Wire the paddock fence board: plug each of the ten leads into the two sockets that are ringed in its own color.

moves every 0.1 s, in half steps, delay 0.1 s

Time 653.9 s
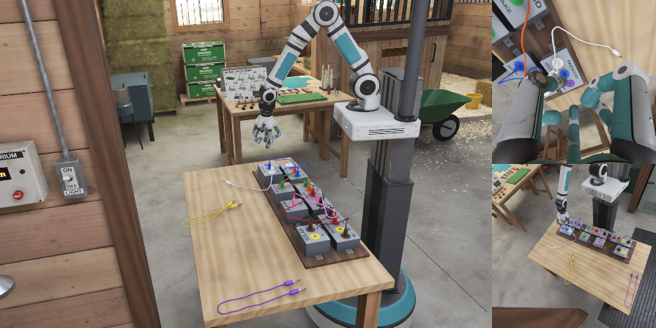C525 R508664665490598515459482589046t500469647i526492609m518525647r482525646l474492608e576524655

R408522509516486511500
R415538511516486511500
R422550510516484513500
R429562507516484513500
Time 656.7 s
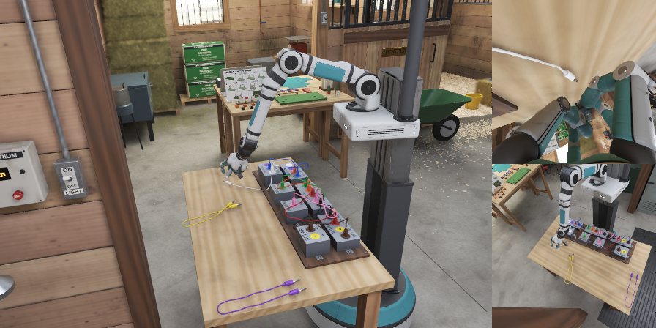C525 R468708669458581540442442557049t500528600i526492609m520528647r480528646l474492608e542567648

R503566503500502500500
R503546501
R503532501
R503520501
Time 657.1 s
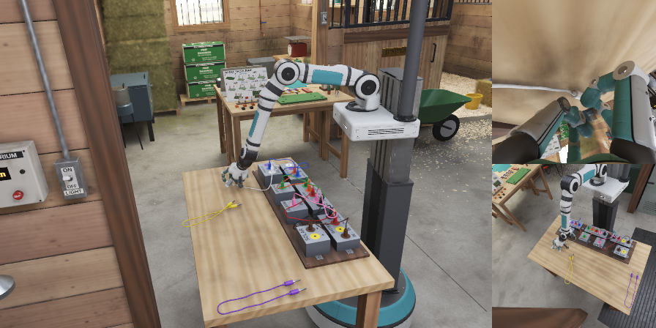C525 R468722670459581541442442557049t500528600i526492609m520528647r480528646l474492608e539579647

hold
R501500502
hold
hold
Rm497495501r503495501
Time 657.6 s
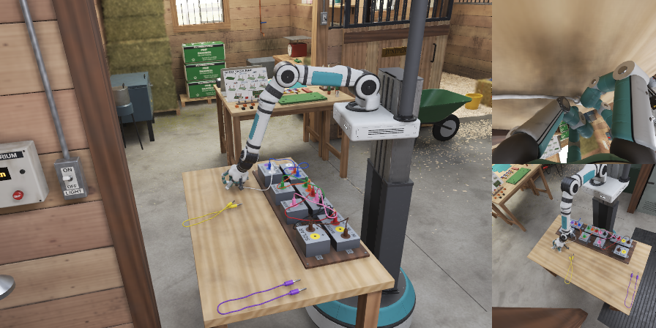C525 R469724670459581541442442557049t500528600i526492609m520528647r480528646l474492608e538581647

hold
hold
Rm497496501r503496501
Rm497496501r504496501
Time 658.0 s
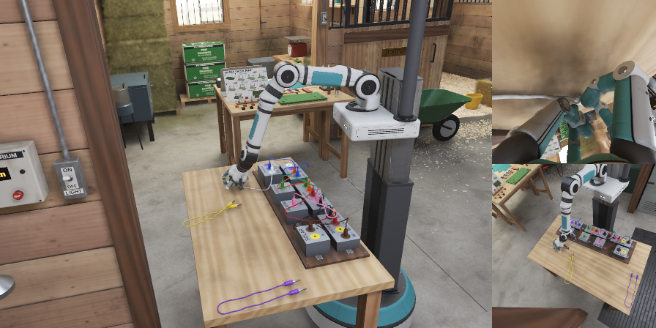C525 R469724670459581541442442557043t500528600i526492609m518524648r482524647l474492608e538581647

Rm496496501r504496501
Rm496494499r504495500
Rt500500499m495493498r504494499
Rm495493498r505493498
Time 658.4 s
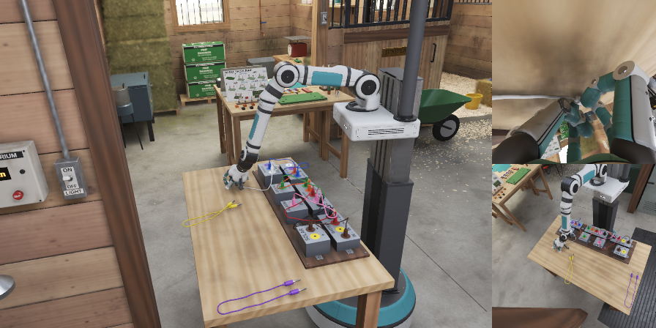C525 R468724670459581541443442557035t500528600i526492609m514519649r486519649l474492608e538580647

Rm494493497r505493498
Rm495495498r506493497
Rt500500501r508493496
Rr511493495
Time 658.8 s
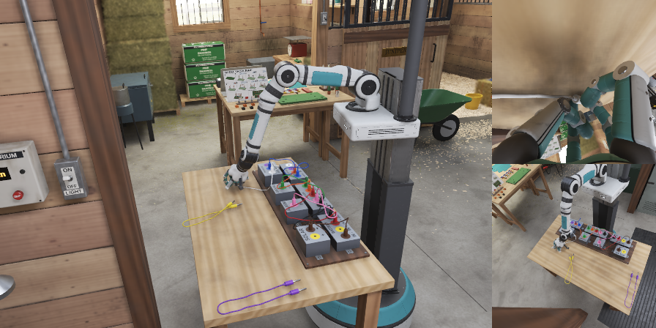C525 R468723670458581541443441557030t500528599i526492609m513515648r487515648l474492608e538580647

Rr512494494
hold
R504496500
R503490501t500500499r502500499
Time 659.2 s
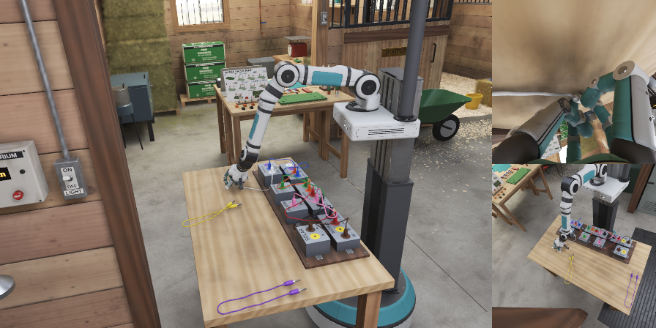C525 R468723670458581541443441557028t500528601i526492609m515514648r489513647l474492608e539580647

R503478501
R503464503500502500500r502504501
R501440502503510497500r505504501
R498416501503520492500r508503500
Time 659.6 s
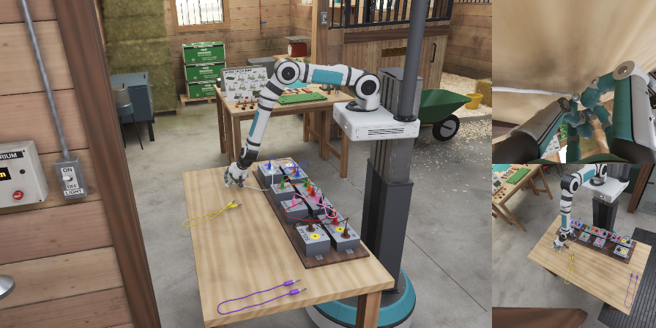C525 R469719670459581541443442558028t500528599i526492609m514514648r488513647l474492608e539576647

R500402500500524489500r510501498
R501404502495524489500
R501438502496516491500
hold
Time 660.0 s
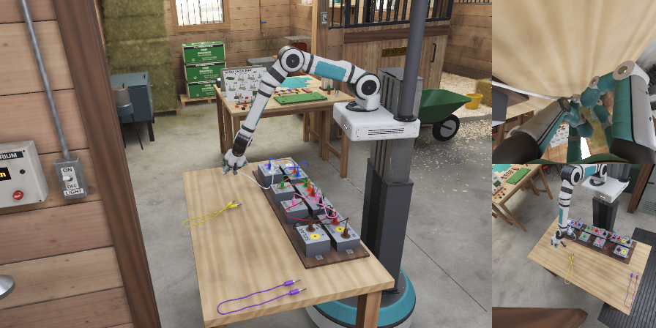C525 R469700670471583547449445566030t500528600i526492609m515513648r489517649l474492608e544563646

hold
hold
R503466503
R503434503
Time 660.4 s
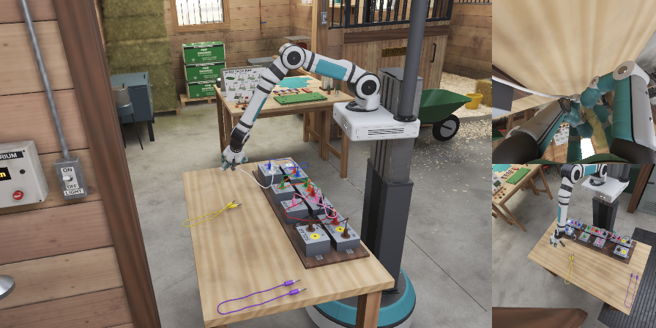C525 R468697670474584547449447568030t500528599i526492609m515513648r490517649l474492608e545562646

R503420501
R503424503
R501426502
R501432502
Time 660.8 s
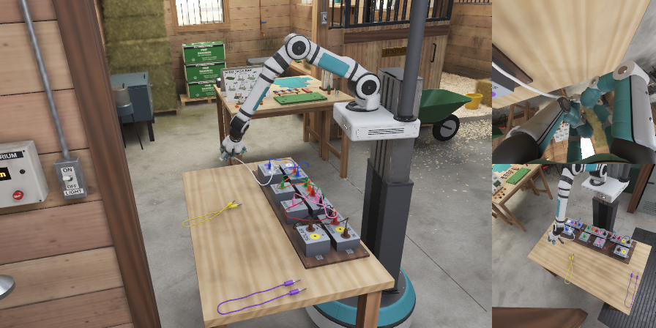C525 R469682670474584547450446568030t500528599i526492609m515513648r490517649l474492608e550551647

R501456502
hold
R503498503
hold
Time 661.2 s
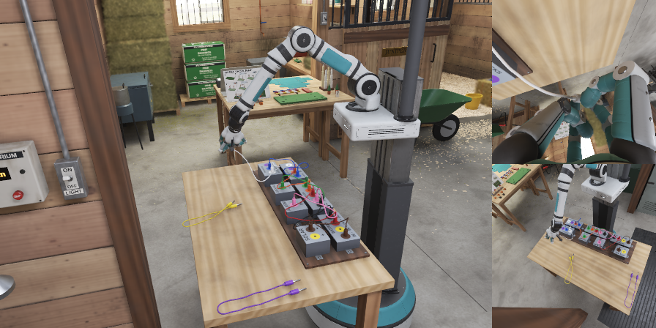C525 R469673670474584547449447568030t500528599i526492609m515513648r490517649l474492608e554545647

hold
B499500500
B491498500
B476495500
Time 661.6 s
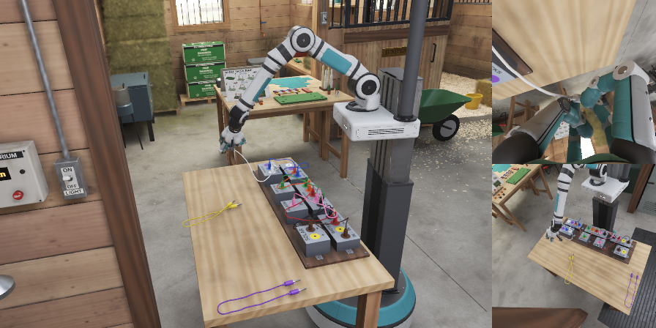C525 R469673670474584547449447568030t500528599i526492609m515513648r490517649l474492608e556545648

B461491500
R511492504 B453489500
B455490500
B465493500
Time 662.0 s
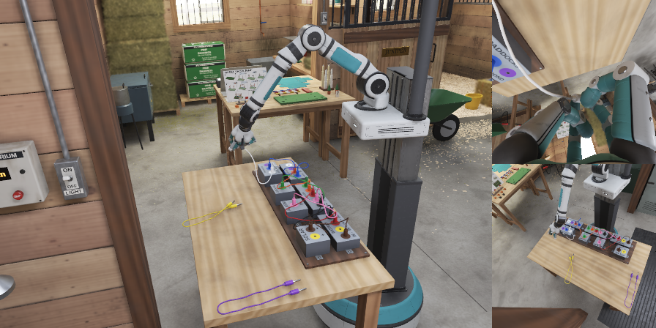C525 R484673673474584547450447568030t500528600i526492609m515513648r490517649l474492608e569544651

B482496500
hold
hold
hold
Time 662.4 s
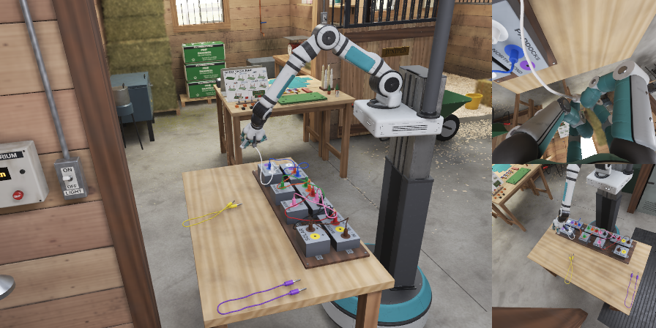C525 R494672676474584547450446568030t500528599i526492609m515513648r490517649l474492608e578545653

hold
hold
hold
hold
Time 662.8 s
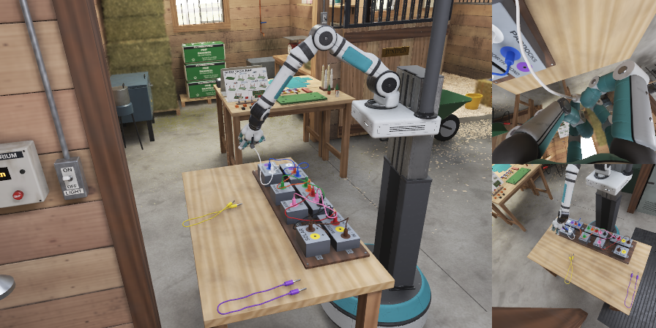C525 R492673675474584547450447568030t500528600i526492609m515513648r490517649l474492608e578545653

hold
hold
R503494503497502499500
R512476508488508497500
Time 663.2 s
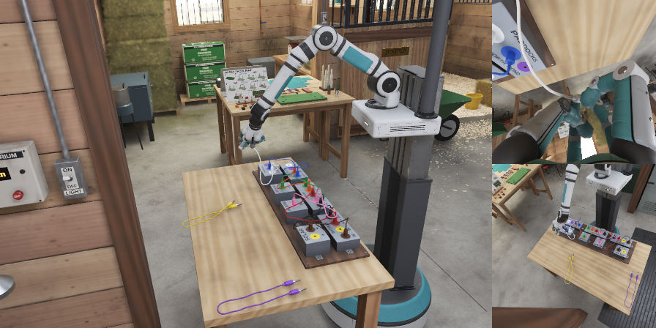C525 R493673675474584547450447568030t500528599i526492609m515513648r490517649l474492608e578545653

R523458512477512492500
R533456516469516489500
R543466518467516490500
R547474519469516489500
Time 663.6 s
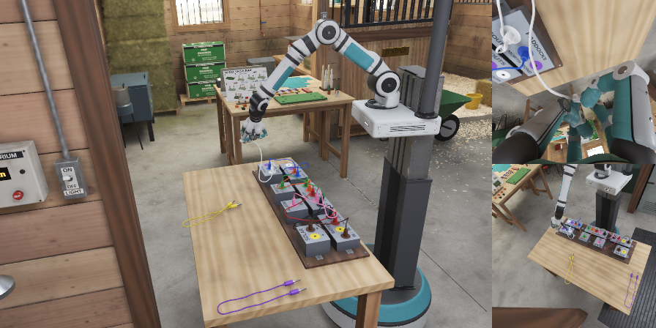C525 R497667677482592536453460579030t500528600i526492609m515513648r490517649l474492608e583539658

R550478520469518489500
R551482522469518489500
R553486523469516489500
R552488523469516489500
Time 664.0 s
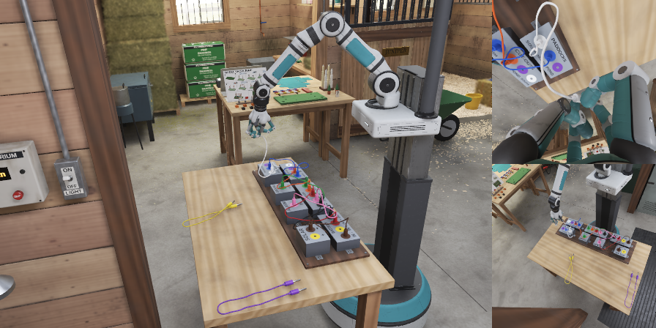C525 R508662680492599515462483591030t500528599i526492609m515513648r490517649l474492608e589533665

R553490523468516488500
R553494521469516489500
R553496521469518489500
R555496522469518489500
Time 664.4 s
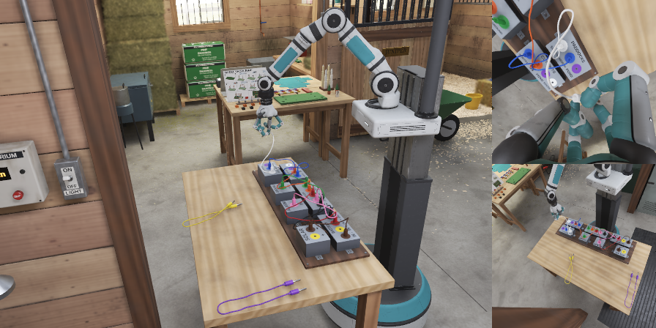C525 R519660684501600493473507596030t500528600i526492609m515513648r490517649l474492608e593530673

R555498522469516489500
R555502522469516489500
R553506521469516489500
R553510521469516489500
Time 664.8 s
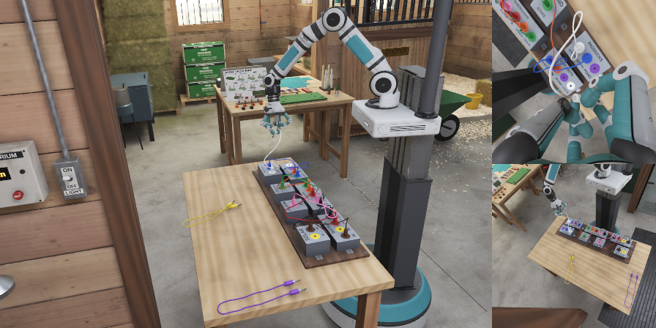C525 R531660688506595469487531594030t500528599i526492609m515513648r490517649l474492608e596530681

R553514521471516489500
R550522520471516489500
R544530516469516489500
R528542510469516489500
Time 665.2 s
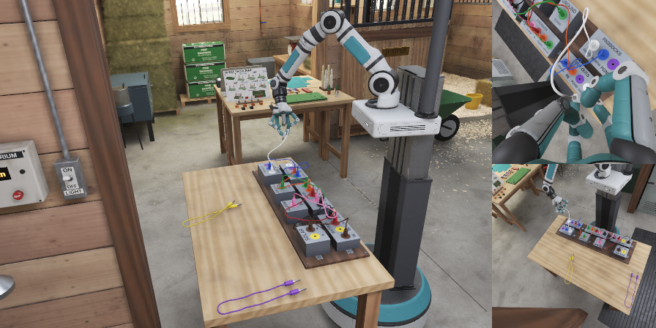C525 R542663692508585448502552585030t500528599i526492609m515513648r490517649l474492608e596534691

R511552506469516489500
R503556503469516489500
R503556503472518490500
R504556500472516490500
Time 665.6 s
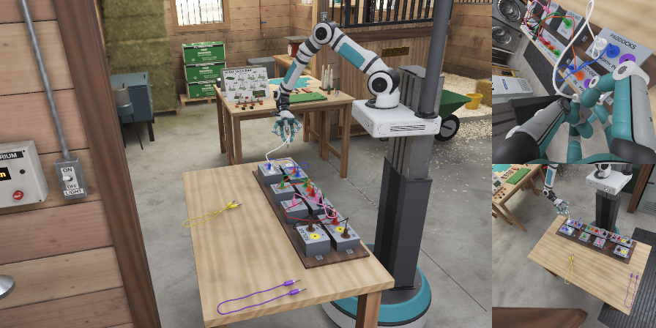C525 R545674693507569428517570569030t500528600i526492609m515513648r490517649l474492608e590548703

R504558500474514491500
R503560501485510496500
R502554499
R503542497
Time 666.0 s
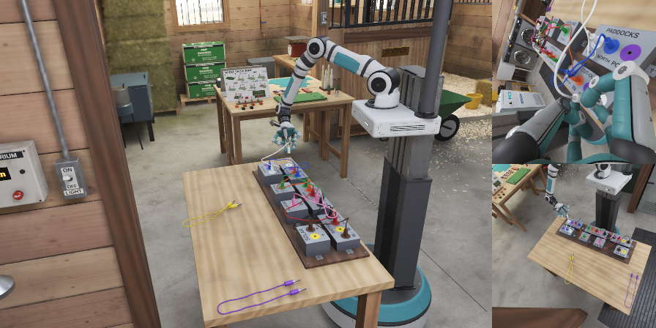C525 R545686693503555417528580554030t500528599i526492609m515513648r490517649l474492608e585565712

R503528497
R502512499
hold
hold
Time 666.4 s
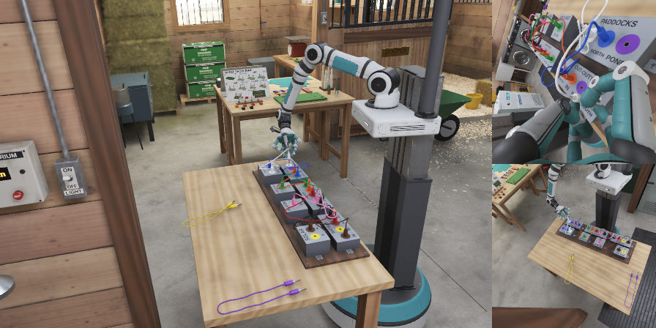C525 R545693693502555417528580554030t500528600i526492609m515513648r490517649l474492608e584570713

hold
hold
hold
R502498495
hold
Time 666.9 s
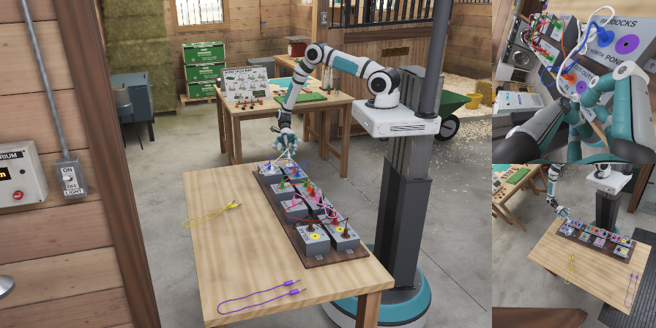C525 R545693693502556417528579554030t500528599i526492609m515513648r490517649l474492608e584570713

hold
hold
R503500501494500502500
R504500505491500504500
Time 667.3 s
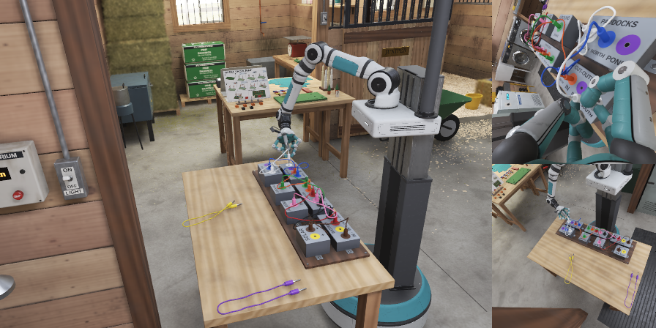C525 R545693693502555417527580554030t500528600i526492609m515513648r490517649l474492608e583570713

R503504503
R501506502
R502508499
R504508498
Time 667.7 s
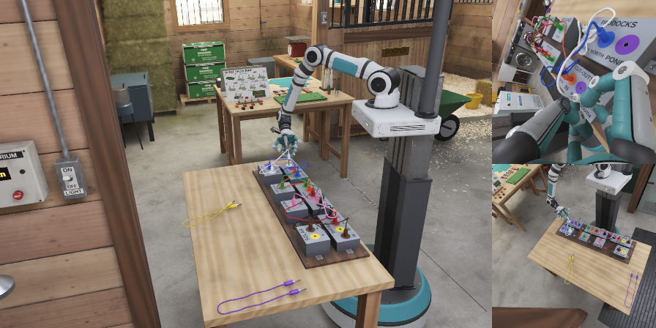C525 R545695693501552415526582551030t500528599i526492609m515513648r490517649l474492608e584573715

R502510499
R502510499
R502506499
hold
